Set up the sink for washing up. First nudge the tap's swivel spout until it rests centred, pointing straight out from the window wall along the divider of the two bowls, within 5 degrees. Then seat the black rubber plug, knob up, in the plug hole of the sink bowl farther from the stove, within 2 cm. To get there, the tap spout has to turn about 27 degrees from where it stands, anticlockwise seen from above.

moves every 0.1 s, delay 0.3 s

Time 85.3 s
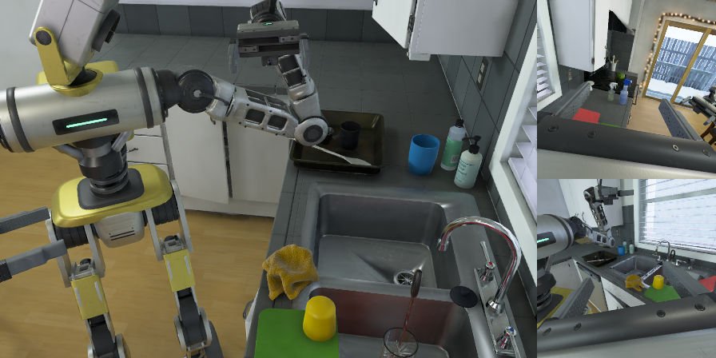C537 R419611374582507556557484419110e335654383 L500570426500507400400505500110e523635488

hold
L501500499
L507501497500499502500
L517503493500497506500
L529506488500494509500e494509506
L541512483501491512500e491511511
L552521481502488514500e488514513
L561533480503485515500e485516515
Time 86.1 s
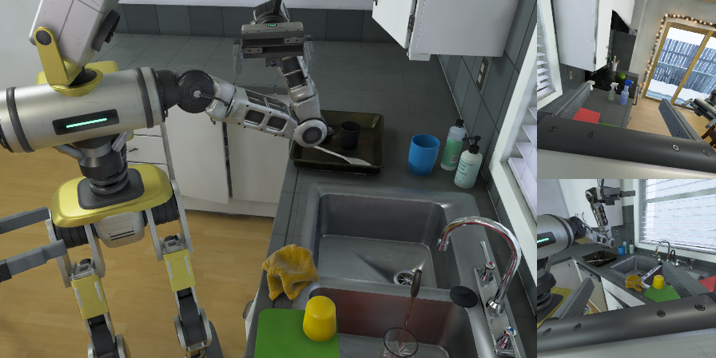C537 R419611374582507556557484419110e335654383 L504571424502507400400501498110e523636488

L569547483505482514500e482517518
L573563489508479513500e480516521
L573577498511478511500e478514524
L568588509514477508500e477511526
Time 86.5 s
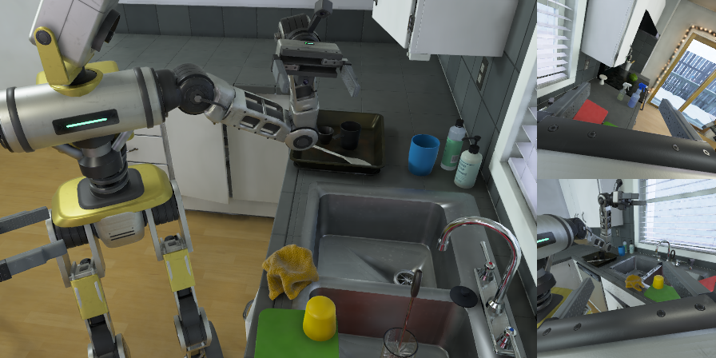C537 R419611374582507556557484419110e335654383 L525580416517512402404481481110e518642494

L559593520517478505500e476508527
L548592530519481502500e476504526
L537586537519484501500e478501525
L527576540518487500500e480500522
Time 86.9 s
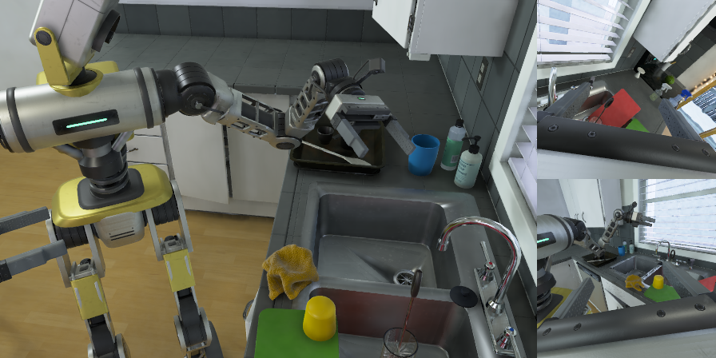C537 R419612374582507556557484419110e335654383 L556612414543531415418472449110e509648504

L518562537516490499500e484498518
L511546531513493499500e488497514
L506529521509496499500e492498509
L502514510e496499504
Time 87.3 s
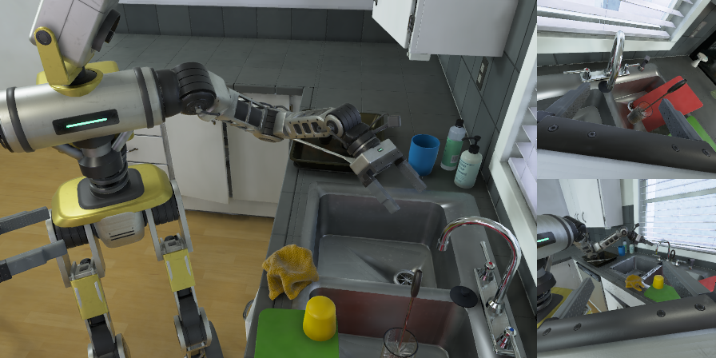C537 R419612374582507556557484419110e335654383 L573649429560552439434488426110e499649515

L500504503501499500500
L500500501
hold
hold
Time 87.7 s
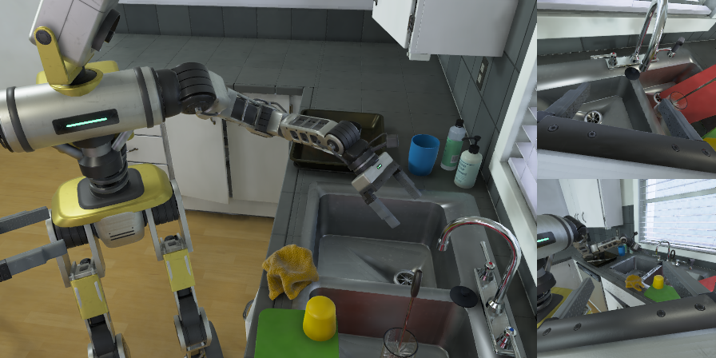C537 R419611374582507556557484419110e335654383 L576663438564558451439500421110e495648519

hold
L506500497500501500460
L513501494500502500460
L522502489501503501460
L530503485501504501460
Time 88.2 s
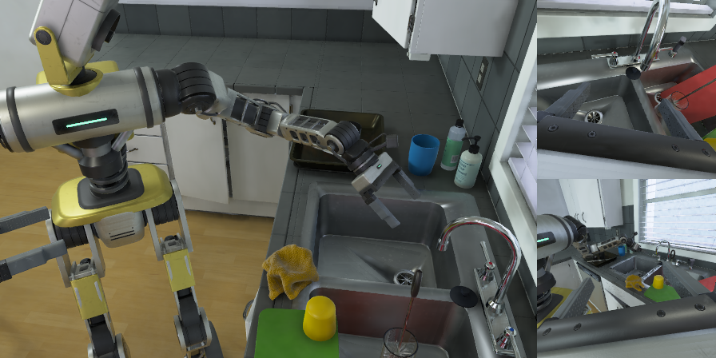C537 R419611374582507556557484419110e335654383 L576663438565559451440500420110e495648519

L535504483501504501460
L535504483501504501461
L532502483501504501500
L525502483500504501500
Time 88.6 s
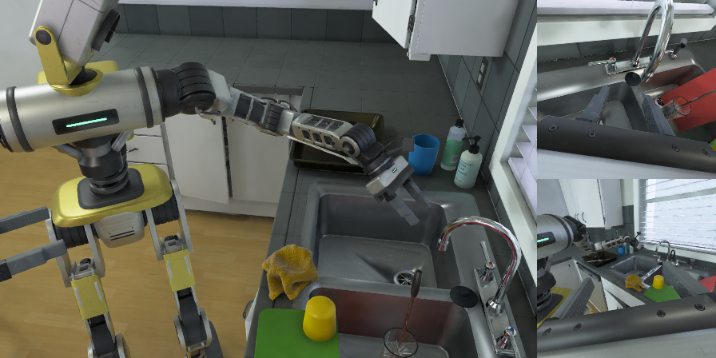C537 R419611374582507556557484419110e335654383 L587664433561560449436500423028e507643512

L510501483
L496501483500501500500
L489500483
L487500483
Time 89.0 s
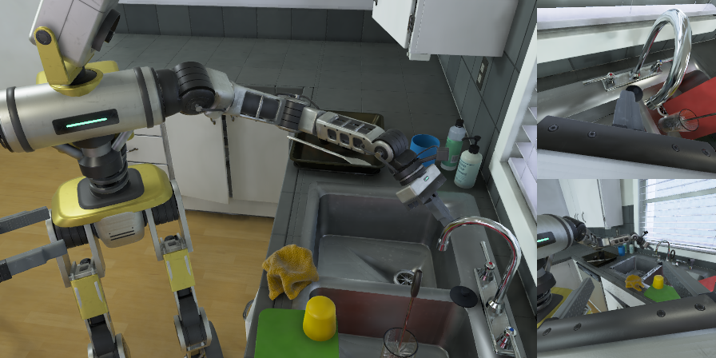C537 R419611374582507556557484419110e335654383 L600665426557562446432500427000e516636505

L488500484
L490500484
L492500483e504498494
L492500483
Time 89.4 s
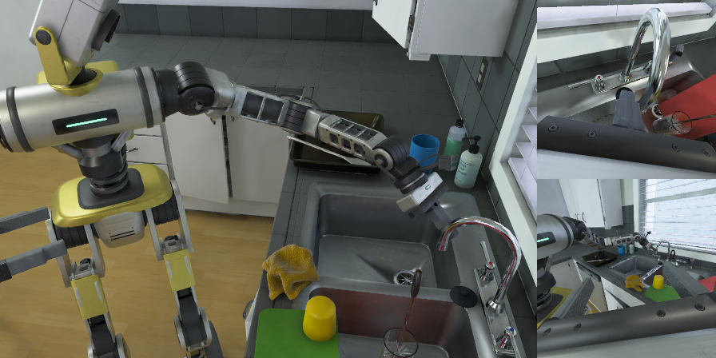C537 R419611374582507556557484419110e335654383 L596665419557561446431500427000e517637503

L494500483
L495500483
L496500484
L497500486
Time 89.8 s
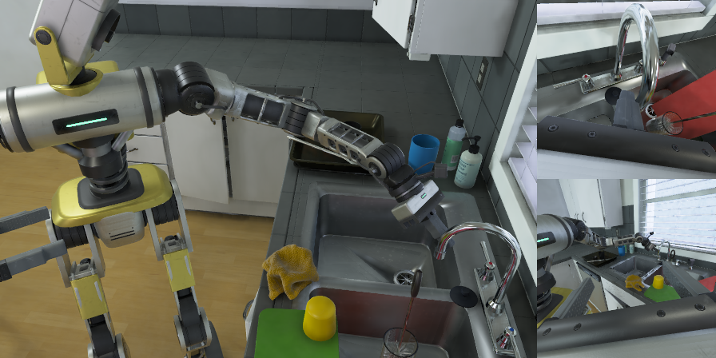C537 R419611374582507556557484419110e335654383 L592665411557561446431500427000e518637499

L498500492
hold
hold
L502504501500502500500
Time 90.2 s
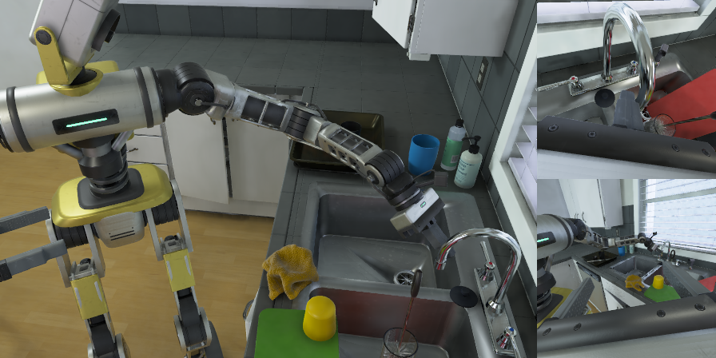C537 R419611374582507556557484419110e335654383 L590665405557562446431500427000e520638495

L505510503500503500500
L511519507501505501500
L515526510501507501500
L520532512501509501500
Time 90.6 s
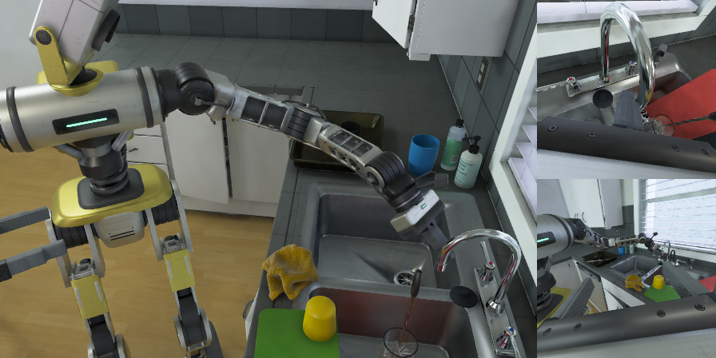C537 R419611374582507556557484419110e335654383 L590665405557561445431500428000e520638496

L522536513501510501540
L523533509501509500540
L519529502501508500536
L513520497501506500500
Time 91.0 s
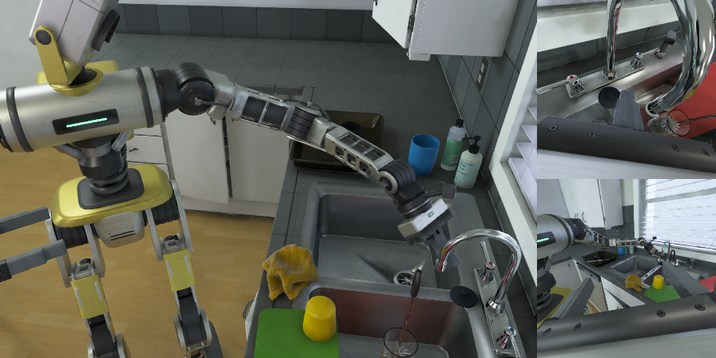C537 R419611374582507556557484419110e335654383 L596676409550563441424500435000e520636495

L508512496501504500500
L504506498
hold
L500501500500500500500
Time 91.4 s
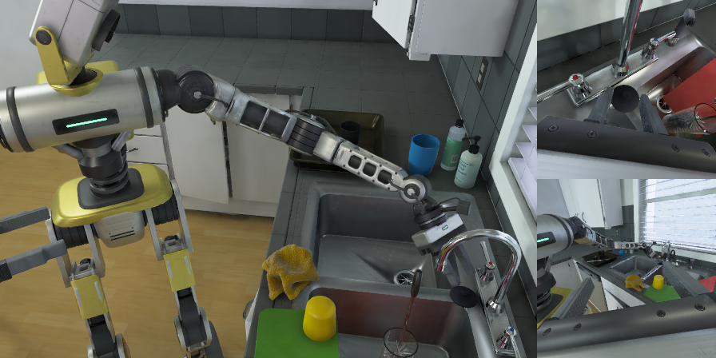C537 R419611374582507556557484419110e335654383 L605689410542564436416500445042e521640481

hold
hold
L500504495
L500509491
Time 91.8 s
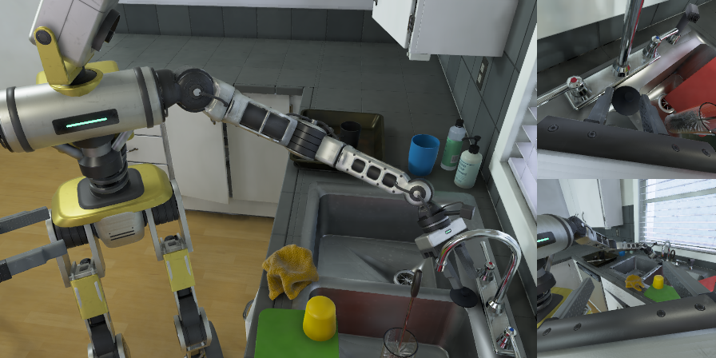C537 R419611374582507556557484419110e335654383 L606690410541564436416500446042e521641480

L501511490
L503509493
L502505496
L500502499
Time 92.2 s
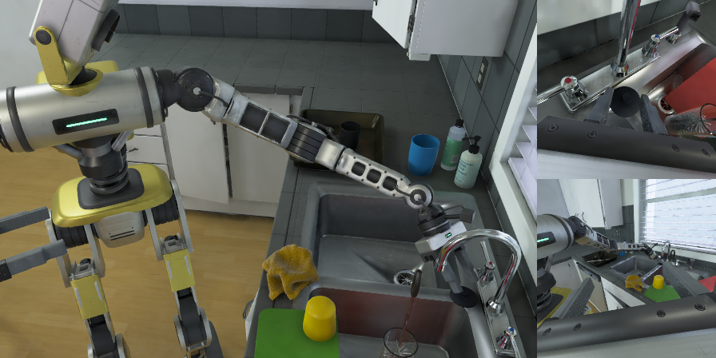C537 R419611374582507556557484419110e335654383 L606692408541564435416500446042e521641477

hold
L500500500500500500460
L500500500500500500460
L500500500500500500466
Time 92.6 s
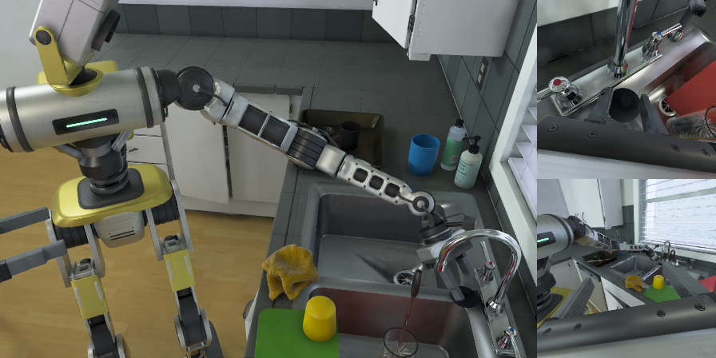C537 R419611374582507556557484419110e335654383 L606695406541564436416500446042e521642473

hold
hold
hold
L501494503
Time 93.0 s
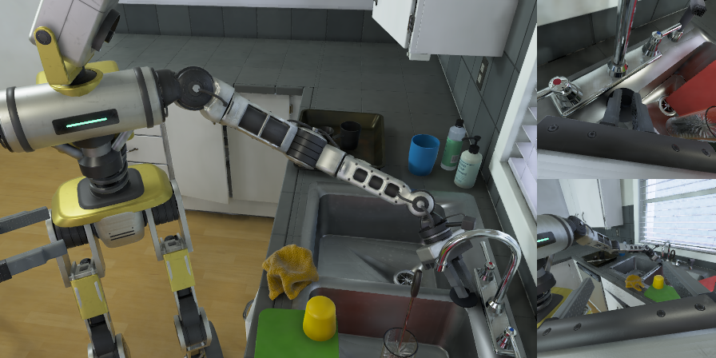C537 R419611374582507556557484419110e335654383 L606695406541564436416500446017e521642473

L502488508
L499486517500499500500
L493488525500498500500e496499539
L486492531499497500500e490503546
L482495535499496500500e484506545
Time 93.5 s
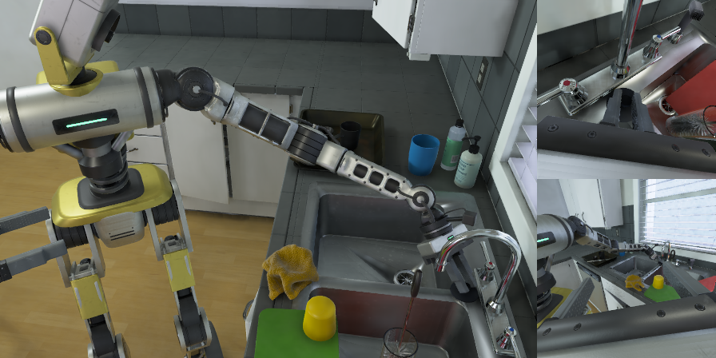C537 R419612374582507556557484419110e335654383 L607691410542565436416500445017e521641479

L480498540500495500500e479507545
L479501546500494500500e475505546
L481510547500493500500e473505540
L486523545500491500500e473509528
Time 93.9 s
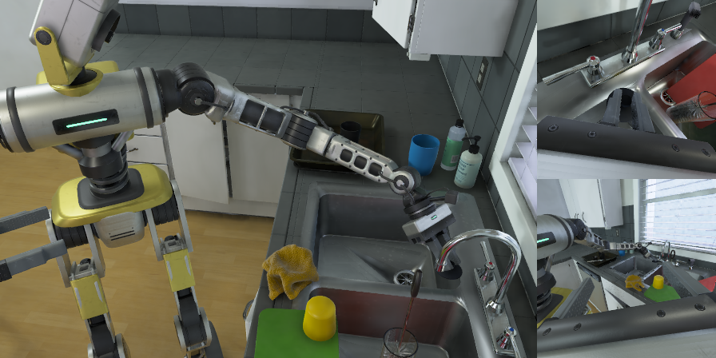C537 R419611374582507556557484419110e335654383 L600688422545564438419500442017e518642494

L492536539500489500500e476515514
L497545530500488500500
L501551523501489500500
L502553518501490500500
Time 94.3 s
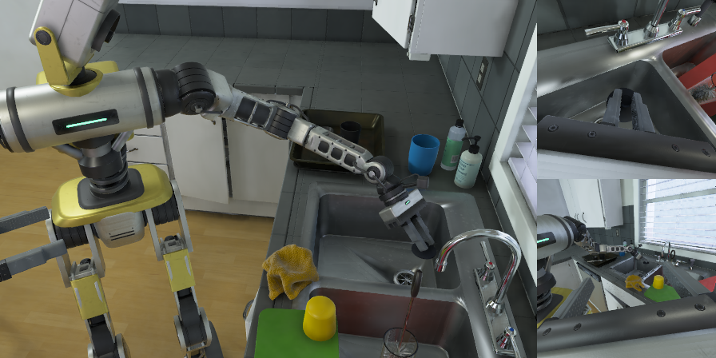C537 R419611374582507556557484419110e335654383 L593695442552564443426500432017e507645511

L501551513500492500500
L500547506500494500500
L500538502500496500500
L500527501
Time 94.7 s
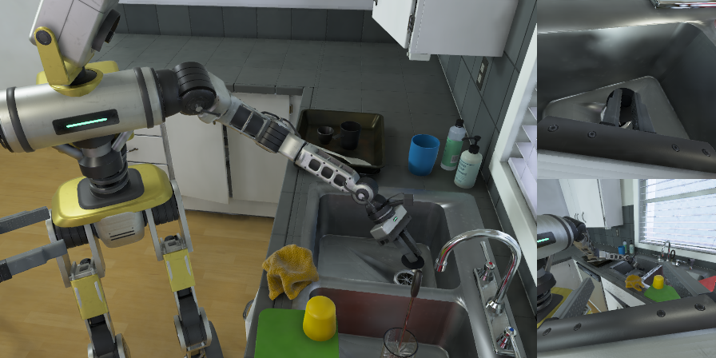C537 R419611374582507556557484419110e335654383 L594719452561564453439500421017e500655505

L501517501
L501511500
L500507500
hold
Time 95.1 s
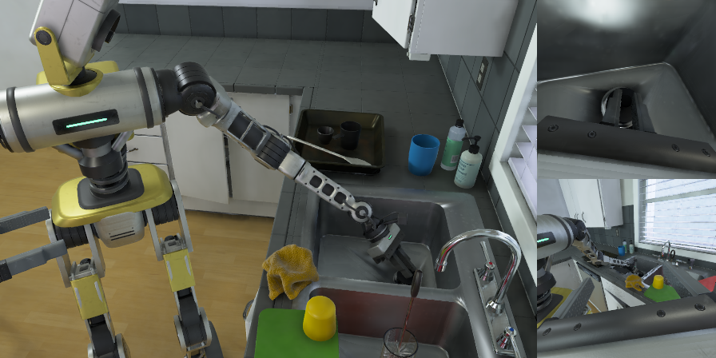C537 R419611374582507556557484419110e335654383 L594731452562564455442500419017e500659497

hold
hold
L498507501501500502500
L497514502502500502500
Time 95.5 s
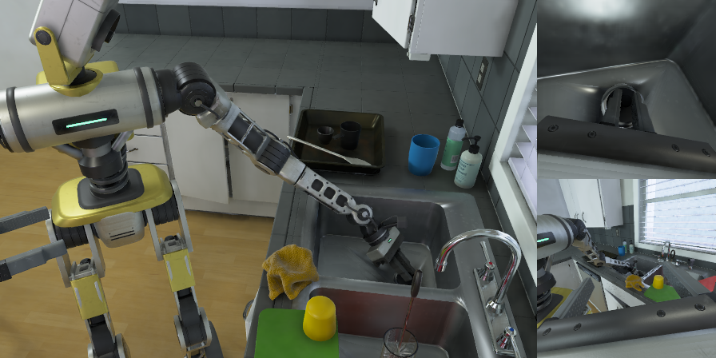C537 R419611374582507556557484419110e335654383 L594733452563564455442500419017e500660493

L496519503502500503500
L495524503503500504500
L495526503
hold
hold
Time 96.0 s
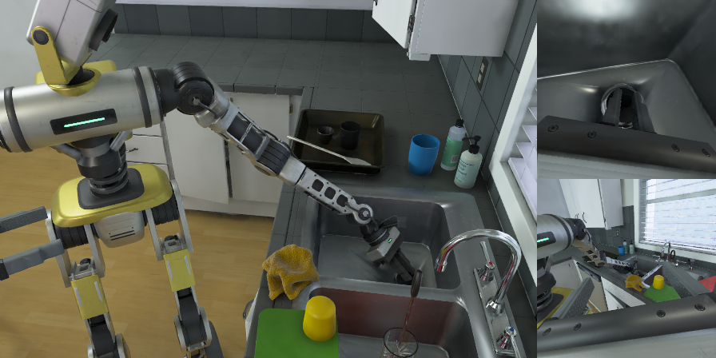C537 R417611374582507556557484419110e335654383 L594733452562564455442500419017e501660491

hold
L497514502503499502500
L499505501502499501500
L500500501
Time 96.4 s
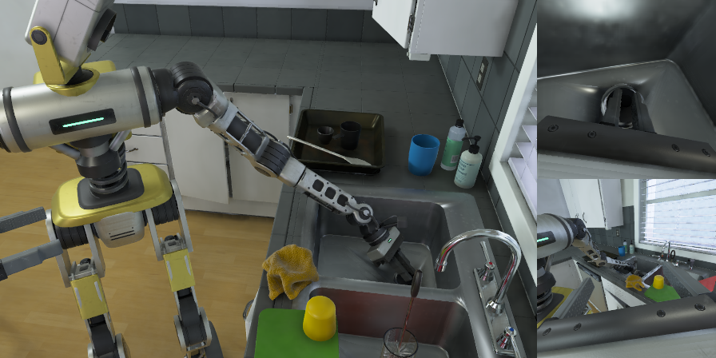C537 R417612374582506556556484419110e335654383 L594733452562563454441499419017e501661490

L500498500501500501500
L500497500
hold
hold
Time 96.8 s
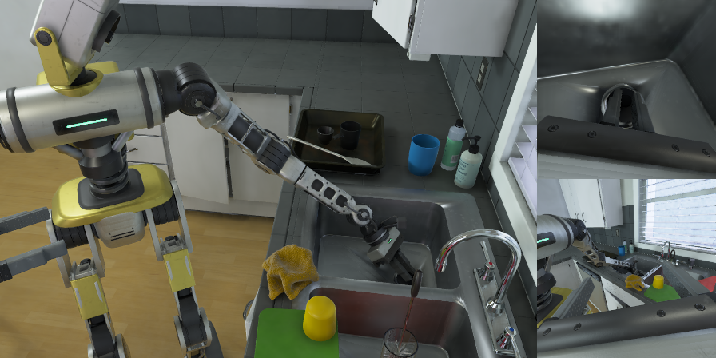C537 R419612374582507556557484419110e335654383 L594733452562564456442500419017e501660494

hold
hold
hold
L500498500
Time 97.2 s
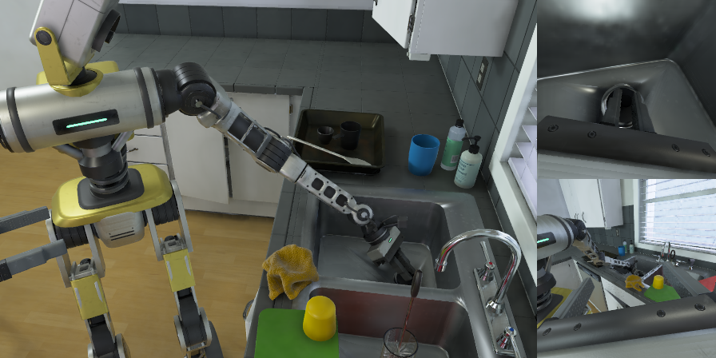C537 R419611374582507556557484419110e335654383 L594733452562565456442500419017e501659495

L500496500
hold
L500500500
L499504500
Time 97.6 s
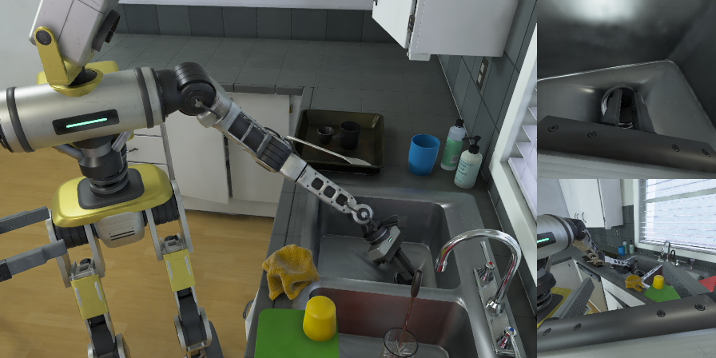C537 R419611374582507556557484419110e335654383 L594732452562564456442500419017e501659495

L499508500
L498511500500500501500
L498513501501500502500
L496518502
